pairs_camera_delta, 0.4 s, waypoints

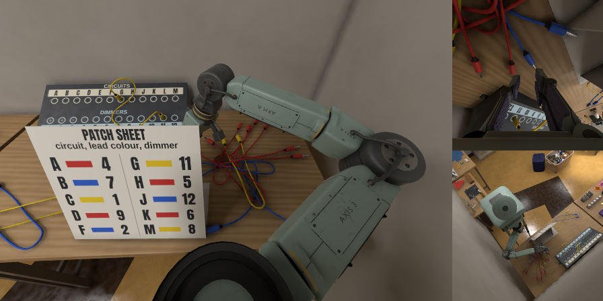R -119 -21 578, -40 55 74, -59 46 -66, 29. Base. Head -2 47. Camera 1313, 0 -68 -73

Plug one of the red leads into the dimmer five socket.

position x=+0 y=+0 z=+0 rotation rx=+0.0 ry=+0.1 rz=+0.1 | base forward=+3 left=-11 turn_left=+0.1
